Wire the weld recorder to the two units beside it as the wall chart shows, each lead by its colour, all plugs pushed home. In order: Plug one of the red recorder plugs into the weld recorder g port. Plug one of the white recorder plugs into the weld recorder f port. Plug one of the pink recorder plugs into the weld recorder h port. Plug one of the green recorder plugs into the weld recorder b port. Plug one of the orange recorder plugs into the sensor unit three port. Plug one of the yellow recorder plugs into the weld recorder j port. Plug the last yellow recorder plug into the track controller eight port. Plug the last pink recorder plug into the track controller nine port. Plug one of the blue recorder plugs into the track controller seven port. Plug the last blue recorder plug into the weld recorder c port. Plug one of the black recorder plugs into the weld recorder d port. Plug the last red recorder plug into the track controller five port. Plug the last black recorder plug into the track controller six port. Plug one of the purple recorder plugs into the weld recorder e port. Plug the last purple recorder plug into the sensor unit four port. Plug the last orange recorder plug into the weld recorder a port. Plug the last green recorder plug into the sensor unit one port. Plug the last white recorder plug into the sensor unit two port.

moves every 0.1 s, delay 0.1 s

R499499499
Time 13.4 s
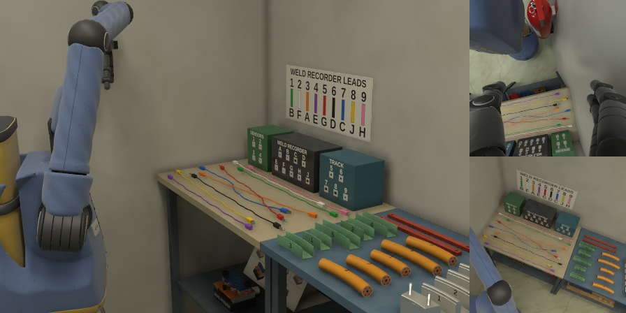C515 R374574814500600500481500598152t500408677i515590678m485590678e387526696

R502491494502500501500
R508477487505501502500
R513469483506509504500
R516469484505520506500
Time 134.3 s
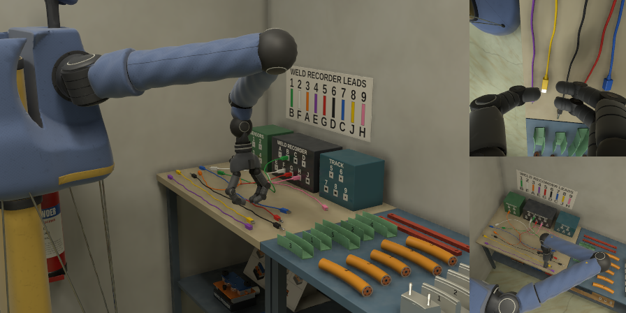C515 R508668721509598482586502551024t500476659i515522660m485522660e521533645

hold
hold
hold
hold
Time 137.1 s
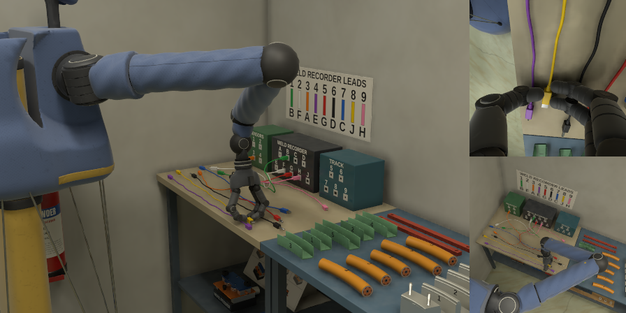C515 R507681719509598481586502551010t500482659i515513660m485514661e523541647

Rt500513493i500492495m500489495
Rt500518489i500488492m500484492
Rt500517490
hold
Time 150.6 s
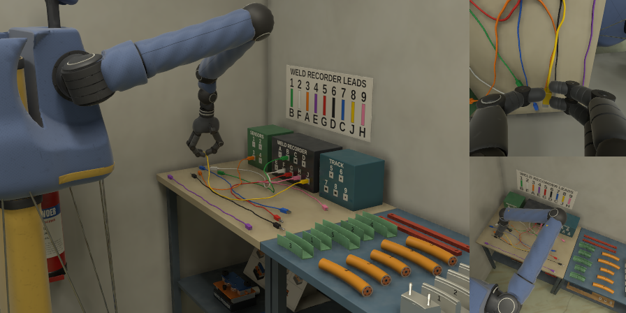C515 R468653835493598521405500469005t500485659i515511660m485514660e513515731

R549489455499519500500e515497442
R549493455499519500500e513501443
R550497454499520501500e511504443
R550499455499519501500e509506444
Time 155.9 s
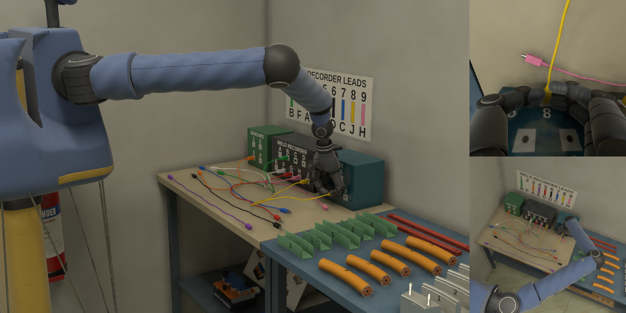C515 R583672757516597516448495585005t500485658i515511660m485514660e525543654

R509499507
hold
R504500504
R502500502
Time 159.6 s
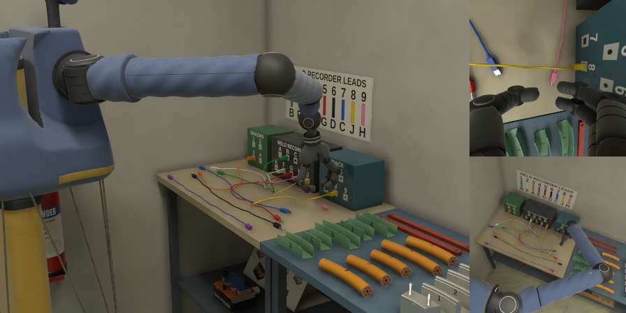C515 R570662740517598512593480531028t500474658i515524660m485524660e519546633

R507512505502511499500e503509507
R508516505
R506510504
hold
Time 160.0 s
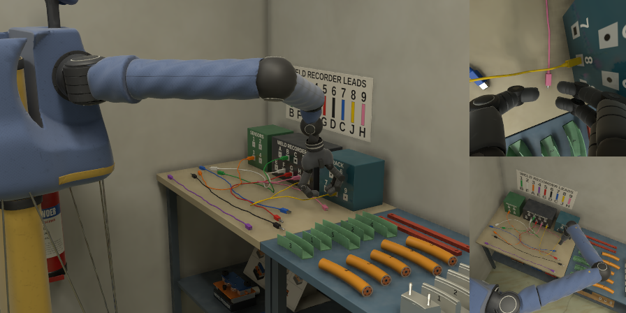C515 R574668742519597512596479517028t500474658i515524660m485524660e520549635

hold
R498498500
R498500501
R500506502
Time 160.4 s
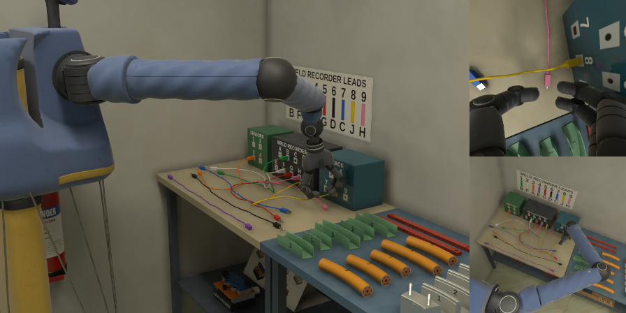C515 R574668742519597512596479518028t500474658i515524660m485524660e520549636

R501513504
R501517505
R501517505501499499500
R500515503
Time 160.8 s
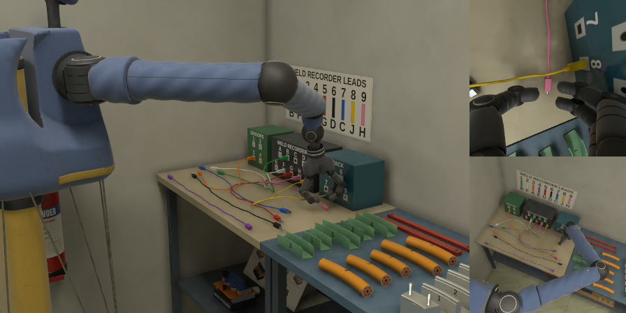C515 R575674744519597512596479518028t500474658i515524660m485524660e521552638

R499512502
R498510501
R498509501
hold
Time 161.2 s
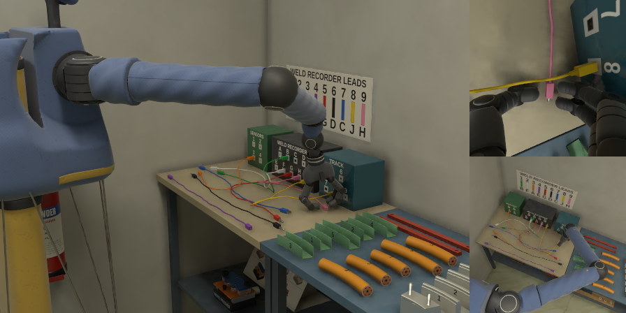C515 R575680744520597513596478519028t500474658i515524660m485524660e521556639

R499500501
hold
Rt500505501i500495500m500495500
hold
Ri500495500m500495500
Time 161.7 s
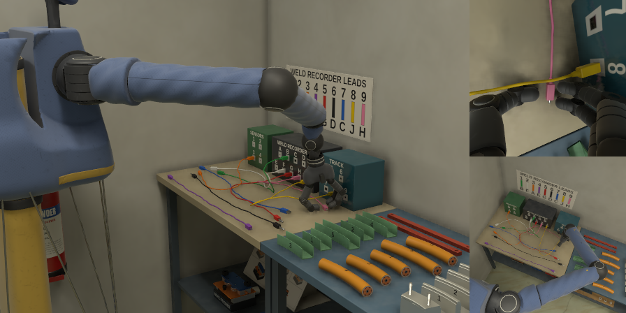C515 R575681745520597513596478519026t500475658i515524660m485524660e521556639

Rt500503500i500495500m500495500
Rt500503500i500495500m500495500
Rt500503500i500495500m500495500
Rt500504500i500501500m500495500
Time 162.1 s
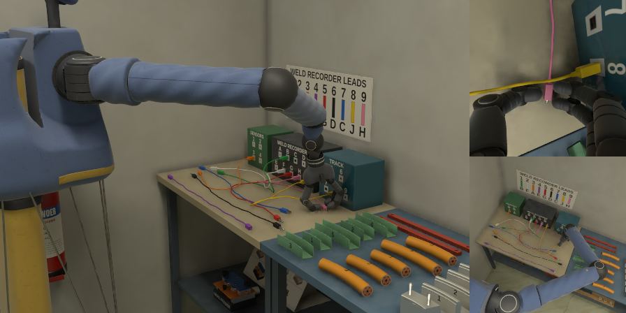C515 R576681745520597513596478519015t500480659i515517660m485517660e521556639

Rt500504500m500495500
Rt500502498i500497499m500498498
Rt500508494i500491496m500493495
Rt500514491i500486494m500488493
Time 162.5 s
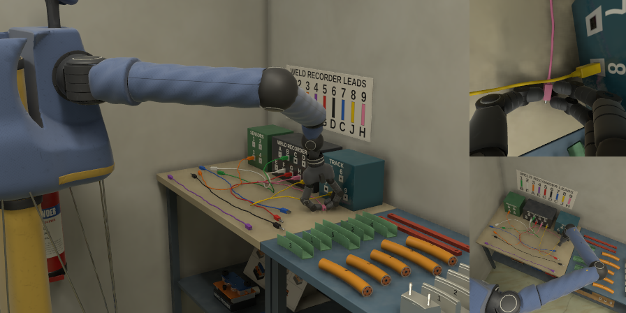C515 R575681745520597513596478519011t500482659i515517660m485514661e521556639

Rt500516490i500487494m500487493
Rt500516490m500486493
Ri500488495
Rt500516490m500487494
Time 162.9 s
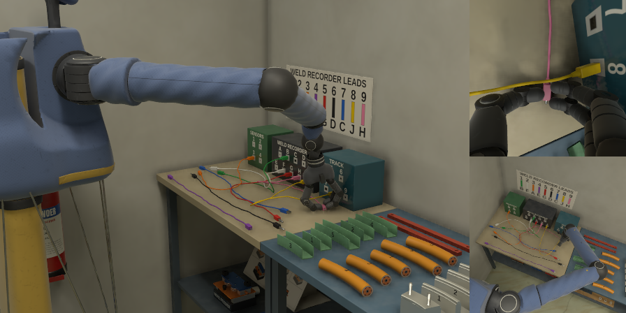C515 R575681745520597513596478519008t500483658i515513658m485513659e521556639

hold
hold
R499497493
R500495485499500500500
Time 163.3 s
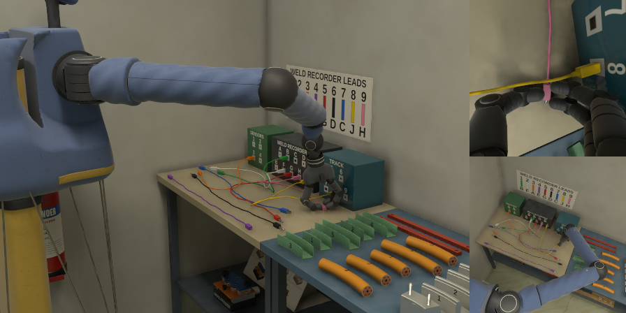C515 R575681745520597513596478519008t500483659i515513659m485513659e521556639

R500495481498495504500
R499495481496489508500
R497497481494485511500
R496498482493483512500
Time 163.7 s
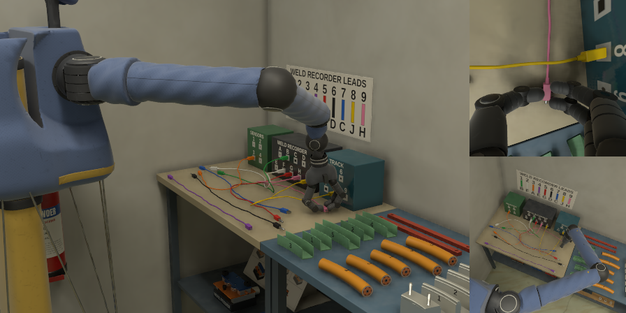C515 R575680738514598511595484526008t500483659i515513659m485513659e520555636

R496501486494487510500
R497502492496493506500t500513492i500491496m500490495e505498515
R497502496498497502500t500505498i500497499m500496499
R499499499t500499500i500501500m500501500
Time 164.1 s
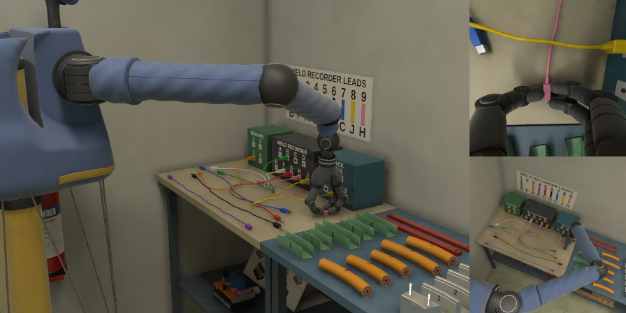C515 R574681731499600505590499543008t500483659i515513659m485513659e522554641

Rt500498500i500502500m500502500
Rt500497499i500503500m500503499
Rt500496499i500504500m500504499
Rt500494500i500507501m500507500
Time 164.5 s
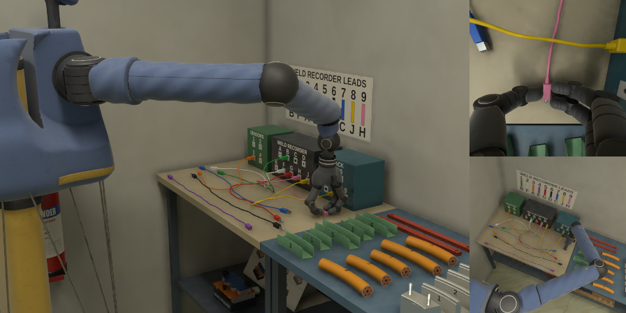C515 R574681731499600505590499544013t500480659i515515659m485515660e522553641

Rt500497500
hold
hold
hold
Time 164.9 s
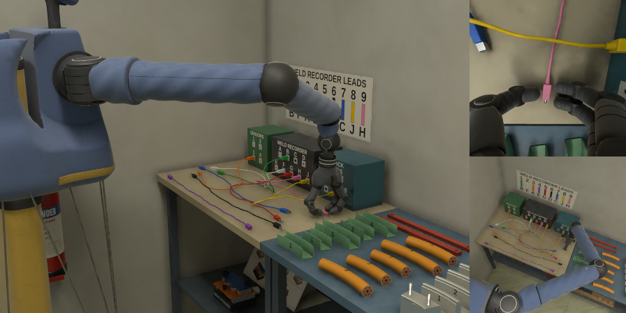C515 R574681731499600505590499544023t500476659i515522660m485522660e522553641

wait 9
R498498499
hold
hold
hold
R498499502496499499500
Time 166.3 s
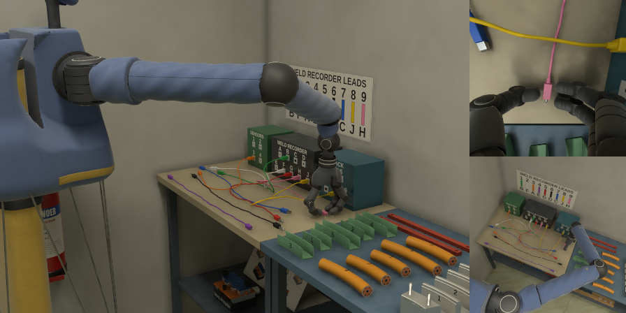C515 R574681731499600505590499544024t500476659i515522660m485522660e522553641

R497499504492499498500
R496500507488499495500
R496500508485499494500
R495499507486499495500
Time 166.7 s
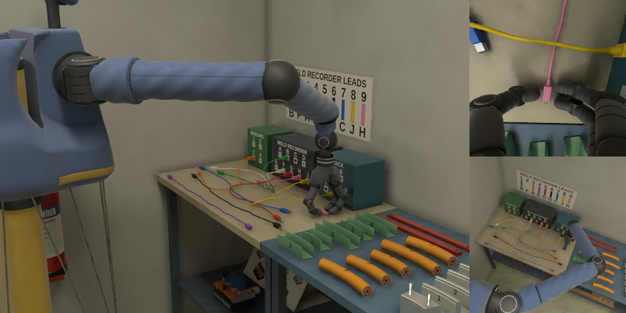C515 R574681732502600495589501545024t500476659i515522660m485522660e524552648

R496499505490499496500
R497499501494499497500
R498499500i500501501
hold
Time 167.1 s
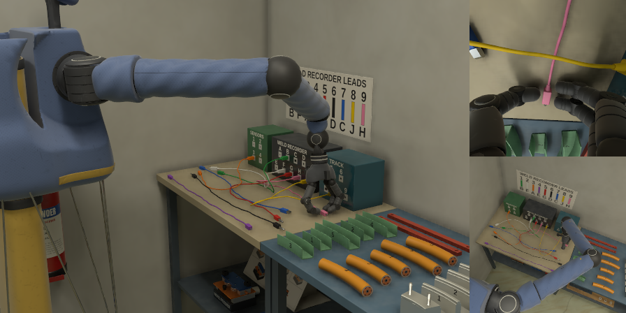C515 R573681733508598481589502546023t500476659i515521659m485522660e526551659

Rt500506500i500497501m500496500
Ri500496501m500495500
hold
Rt500503500i500496501m500495500
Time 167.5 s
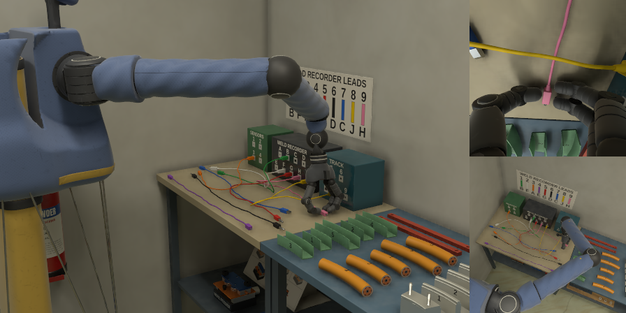C515 R573681733508598481589502546017t500480659i515519659m485519660e526551660

Rt500503500i500496501m500495500
Rt500503500i500496501m500495500
Rt500499500i500500501m500499500
Rt500505496i500496498m500495497
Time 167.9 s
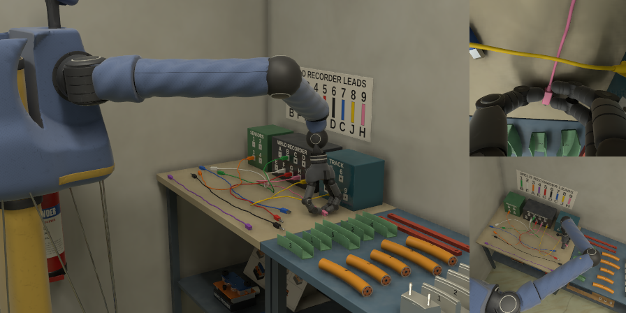C515 R573681733508598481589502546009t500483659i515515659m485515660e526551660

Rt500512492i500491495m500490494
Rt500517489i500487493m500486492
Rt500516491
Rt500514492i500490495m500487494
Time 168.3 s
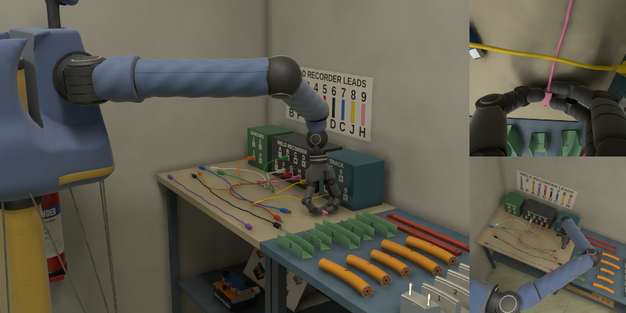C515 R573681733508598481589502546007t500484658i515512658m485514659e526551660

Rt500511494i500493497m500490495
hold
R499499500i500492497
hold
R499497500t500513493i500491496m500488495
R499488500t500515492i500489495m500487494e500494501
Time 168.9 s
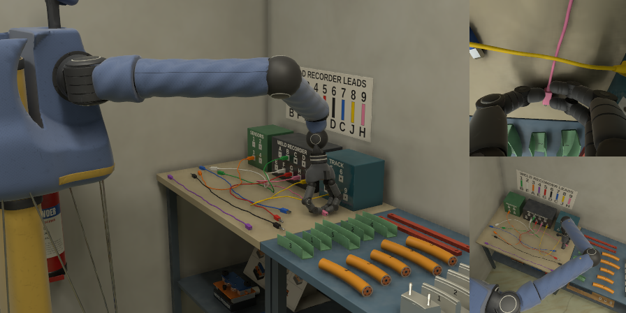C515 R573681733508598481589502546006t500484658i515512659m485514660e526551660

R498477500500499500500t500514492i500490495
R496471500500495500500t500512493i500491496m500489495
R494472499500489500500e498482494
R494478498500481499500e497480491
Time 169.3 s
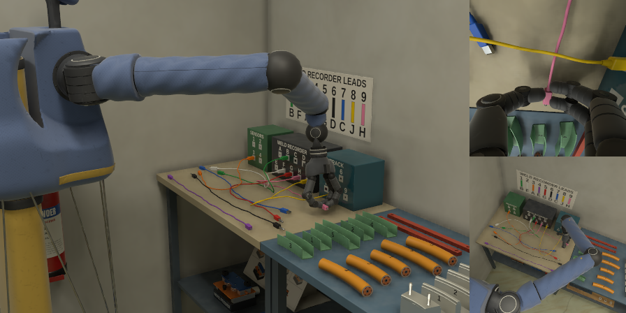C515 R573674733509598481587502549006t500485658i515512659m485514660e526547658

R494482498500475499500t500513492m500488494e496484486
R493487498501472499500t500515491i500489494m500486493e495490481
R494485498501471500500t500516490i500488493m500485492
R494487497501472500500t500517489i500487493m500484492
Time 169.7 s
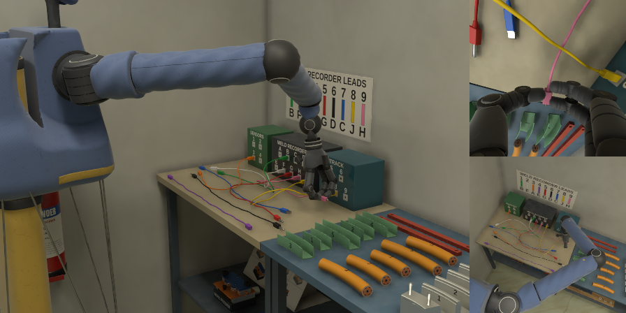C515 R571667733516598485567501574006t500485658i515512659m485514660e524539652

R494488499501472499500
R495491500501472499500
R497493500502472499500e493496478
R499495500502472500500e493499478
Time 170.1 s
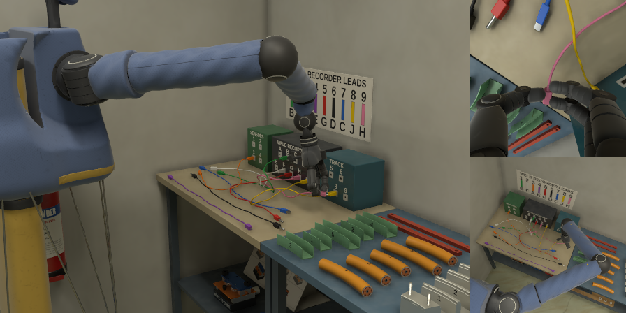C515 R569663732521598494531500595006t500485659i515512659m485514660e521536643

R500497501502472500500e494502481
R503500503502472500500
R505503504502472499500
R507505505501472499500
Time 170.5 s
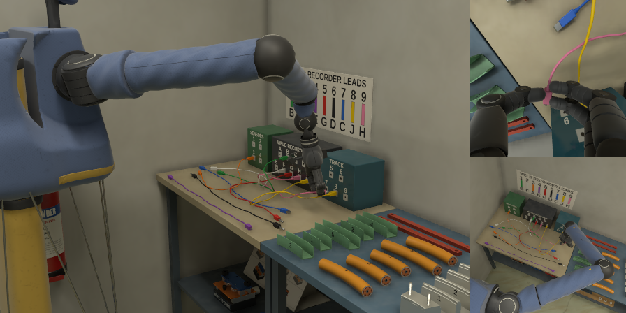C515 R570662733521598504491498600006t500485659i515511659m485514661e519535635

R508506505501472500500
R509506506502474500500
R511507506502479500500
R516509510501488500500
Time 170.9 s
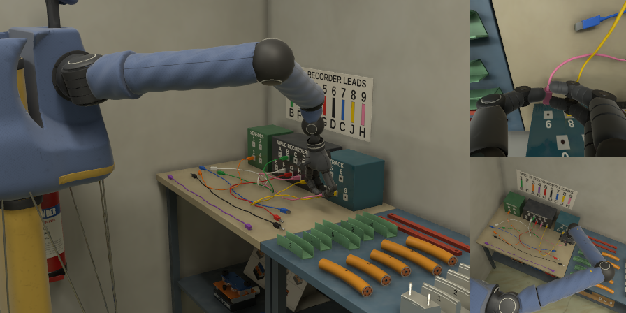C515 R574666735517598513453496588006t500485659i515511659m485514661e518538632

R522512514
R522511514
R518508511500500499500
R510503506
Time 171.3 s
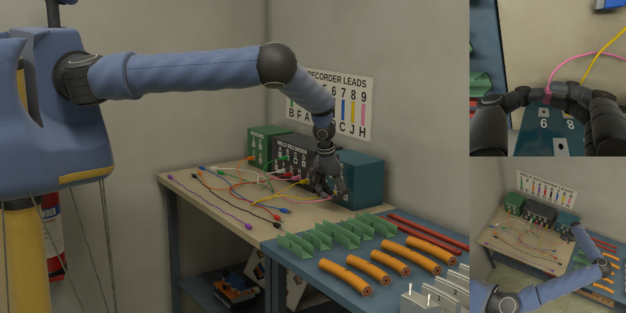C515 R582671740515598515444495583006t500485659i515511659m485514661e521541639

Rt500516490i500488494m500485492
Rt500513493i500491496m500488494
hold
hold
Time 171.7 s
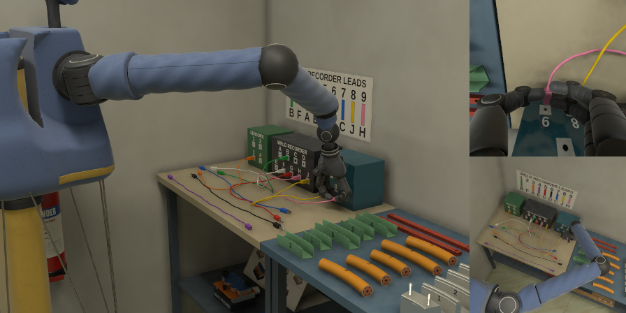C515 R585672741516598516444496582006t500485659i515512659m485514661e522542642

hold
R499499501
hold
hold
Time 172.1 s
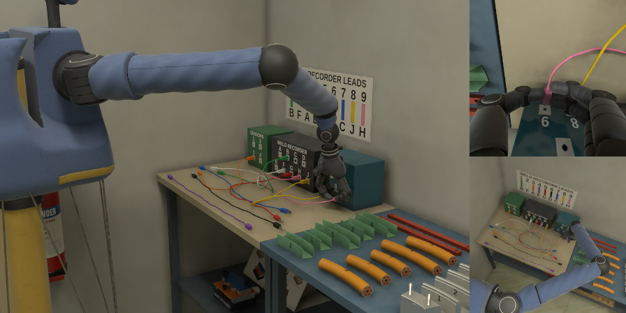C515 R585672742516598516444496582006t500485659i515512660m485514661e522542642

hold
R501498503
R505499505501501499500
R506499505
R505499503500501500500
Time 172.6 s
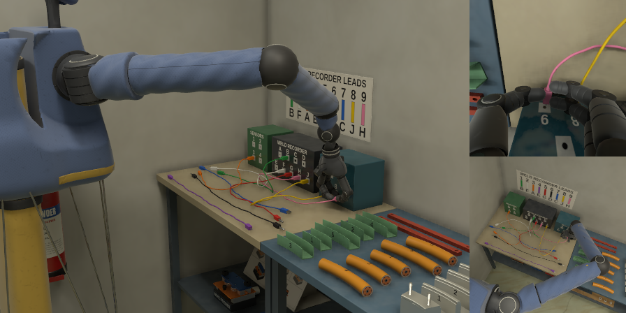C515 R587672743516597516444495583006t500485659i515512660m485514661e522542643

R504498504
R504498503
R503497502t500514492i500490495m500487494
Rt500515490i500489494m500486493
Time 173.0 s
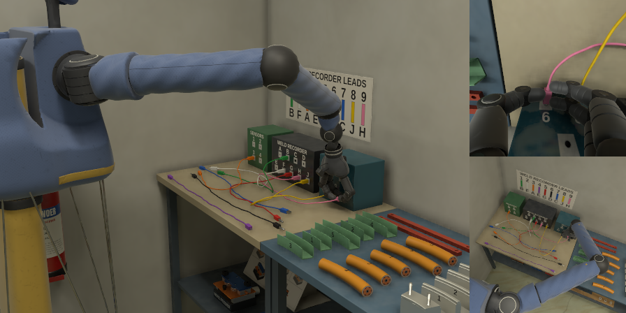C515 R588672744516597516445495583006t500485659i515512660m485514661e523543645

Rt500517489i500488493m500484492
Rt500518488i500487492m500484491
R501498502
R506498505
R510498507
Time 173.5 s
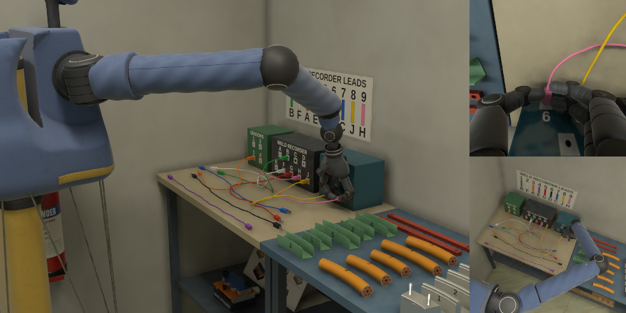C515 R589672744516597516445495583005t500485659i515511660m485514661e523543645

R509497507
hold
R503498503
R502498502
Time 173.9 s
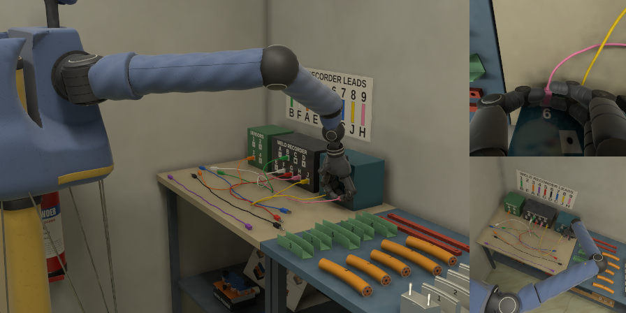C515 R590672745516597516445495583005t500485659i515511659m485514661e523543647

hold
hold
R500498502t500515490i500489494m500486492
R499498501t500506495i500498497m500495496
R498498501t500495500i500507500m500505499
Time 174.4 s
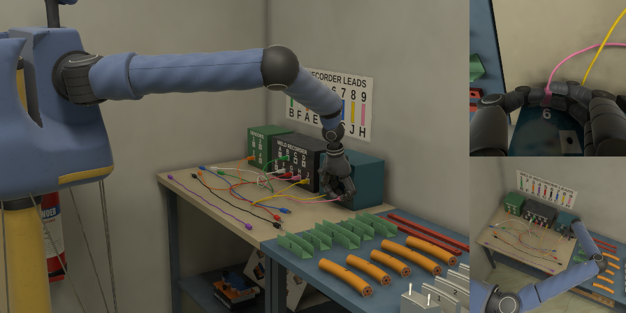C515 R590672745516597516445495583005t500485659i515511659m485514661e523543646

Rt500491501i500511501m500508500
R498498500t500491501i500511502m500509500
R496497499t500494500i500506501m500506500
R489492495t500499499m500502500
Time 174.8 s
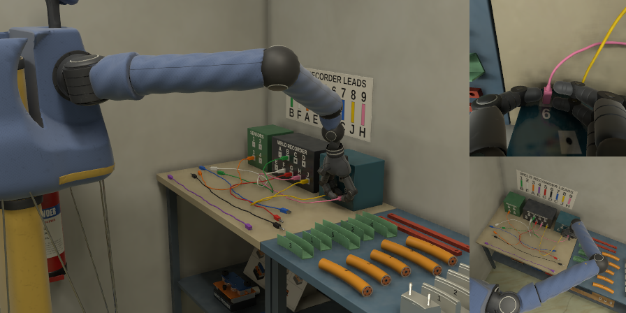C515 R590673745516597516445495583021t500477659i515521660m485520660e523543646

R482487491
R474480486
R469475485500501500500e491490475
R464476487500506500500
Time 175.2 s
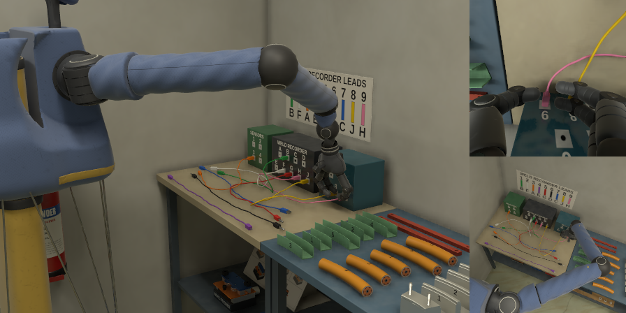C515 R584668741517597516445496583024t500476658i515523660m485523660e521541639

R462482492499512501500
R466491497498520501500
R472496501498526501500e503499509
R475500503498529501500e506499517
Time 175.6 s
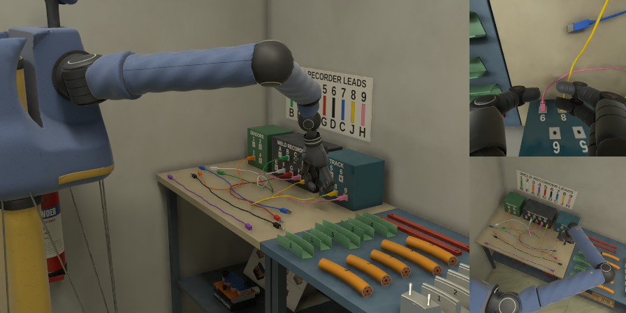C515 R569661737519597513459496591024t500476658i515523660m485523660e518538631

R475501503498529501500e507500520
R472502504498529501500e508502523
R472502504498529501500e508502525
R473502504498529501500
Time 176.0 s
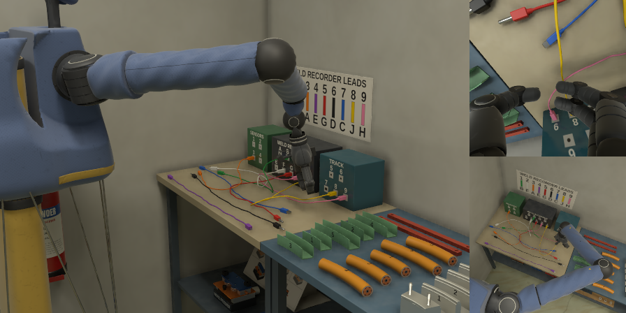C515 R559662738522598502500498600024t500476658i515523660m485523660e520537638

R473502504498530501500
R474503504498529502500
R476505504498528502500e506497527
R477507504498525501500e505489528
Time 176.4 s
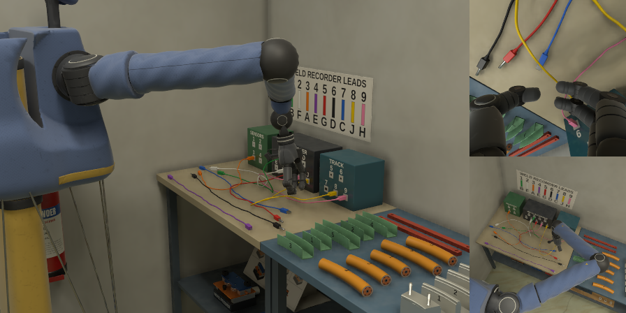C515 R548663739519598492541500591024t500476658i515523660m485523660e523538647

R477510503498520501500e505496525
R480515502499511501500e504507515
R485518501e503513508
R491513500e501510502
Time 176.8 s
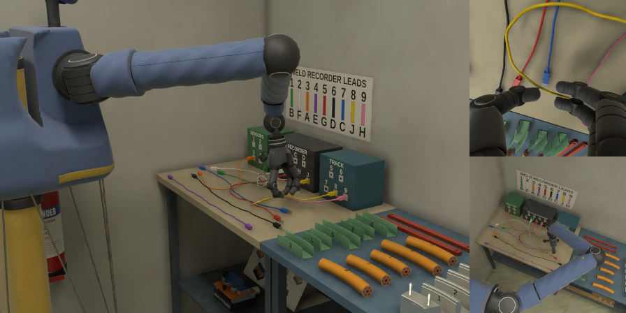C515 R540668740515598485565502576024t500476658i515523660m485523660e525536656

hold
R498499501500500500500
hold
hold
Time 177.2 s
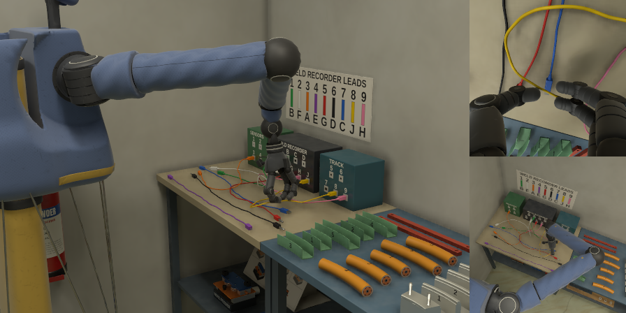C515 R538672740515598485565502576024t500476658i515523660m485523660e525538657

R493497507500501500500
R486496514
R481497520500501500500
R480501521500501500500
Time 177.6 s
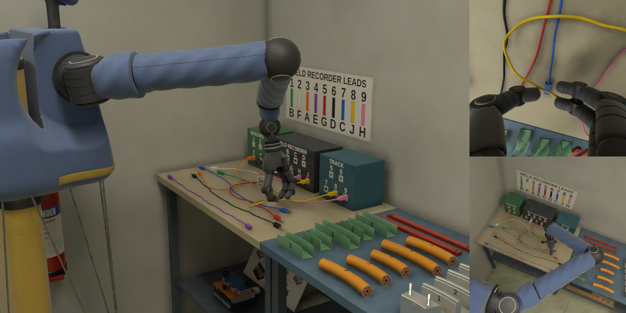C515 R536671743514598485566502575024t500476658i515523660m485523660e525538660

R485510515e503506520
R491519508500501500500e503512513
R498519500e502513502
R503515496
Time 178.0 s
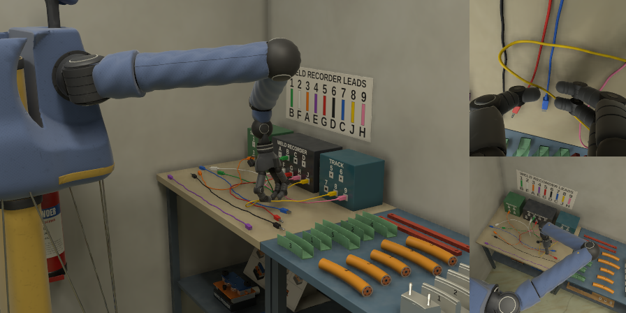C515 R530676749514598484567502574024t500476658i515523660m485523660e527541668

R507507492
R509502489
R511499487
R511499487
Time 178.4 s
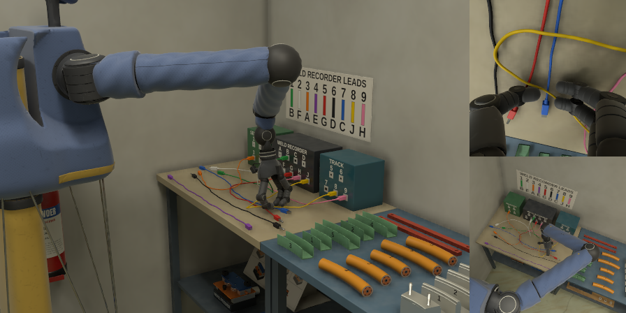C515 R533680746514598485567502574024t500476658i515523660m485523660e527544666

R510499489
R509499490
R505499494
R501498498
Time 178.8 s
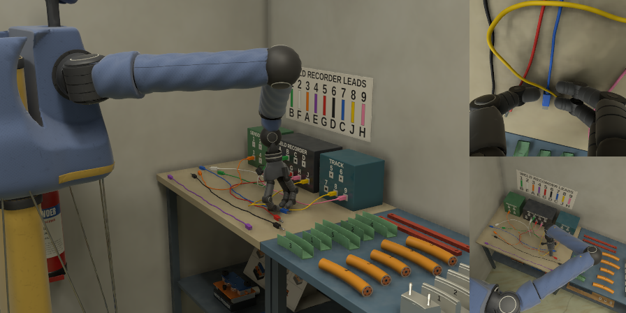C515 R538681741514598485567502574024t500476658i515523660m485523660e526544660

hold
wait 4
R499498500
Re500499502
hold
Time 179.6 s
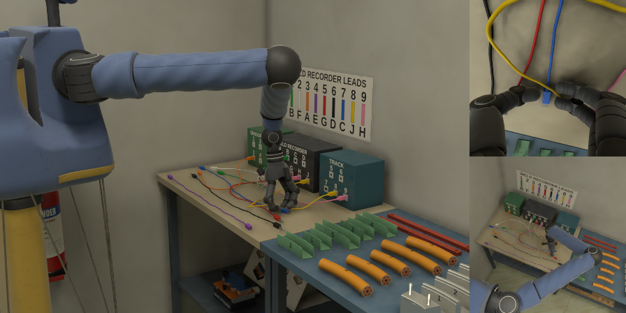C515 R538680740514598485567502574024t500476658i515523660m485523660e526544659

hold
hold
R498500499500497500500
R498502498500495500500t500505500i500496500m500496500
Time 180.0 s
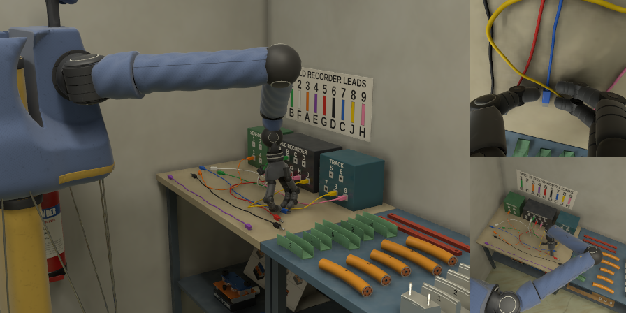C515 R538680741514598485567502574024t500476658i515523660m485523660e526543660

Rt500506500i500495500m500495500
Ri500495500m500495500
Rt500503500i500495500m500495500
Rt500502500i500495500m500495500
